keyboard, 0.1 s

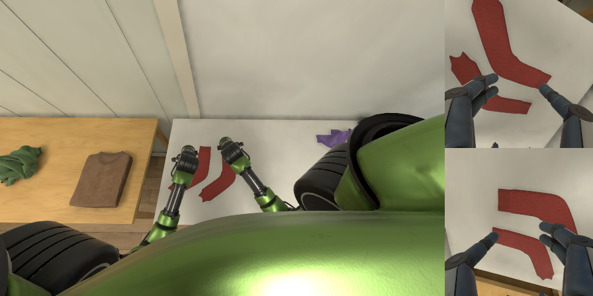R 18 770 346, -3 99 14, 24 14 -96, 65, tips 0 -42 145, 12 41 146, -12 41 146. L -162 771 300, -3 99 14, -25 -14 96, 66, tips 0 42 145, 12 -41 147, -12 -41 146. Base. Camera 955, 0 90 44, 100 0 0

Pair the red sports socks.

L> x1 B 1 5 0.0
